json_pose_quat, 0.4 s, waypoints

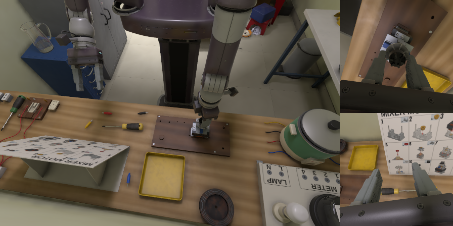R 423 -244 301, 76 14 -64, 18 -98 0, 58. L 418 155 153, 1 0 -100, 96 29 1, 40. Base. Camera 739 89 738, -49 -10 -87, -14 99 -4
{"right": {"position": [0.423, -0.244, 0.301], "rotation": [0.041, -0.901, -0.082, -0.424], "gripper": 0.058}, "left": {"position": [0.418, 0.155, 0.153], "rotation": [0.004, 0.596, 0.803, 0.002], "gripper": 0.040}, "base": [0.000, 0.000, 0.000]}

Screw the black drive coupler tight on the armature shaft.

{"left": {"position": [0.418, 0.154, 0.152], "rotation": [0.004, 0.187, 0.982, 0.001]}}
